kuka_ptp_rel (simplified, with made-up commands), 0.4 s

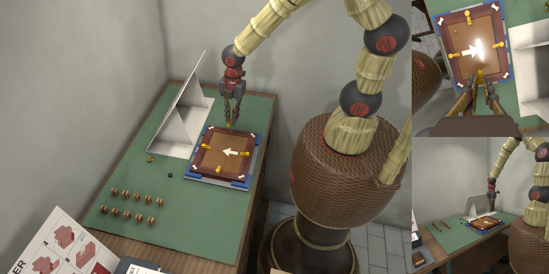R joints 25 -2 36 109 1 36 -85, 426 -178 148, 1 1 -100, 86 -51 0, 13. Torso joints 297. Base. Camera 576 845 1035, -3 -72 -69, -100 7 -3

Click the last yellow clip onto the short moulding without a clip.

PTP_REL {A1 2.40, A2 3.60, A3 2.57, A4 -1.30, A5 -0.06, A6 -4.86, A7 -10.20}
GRIP(0.4)
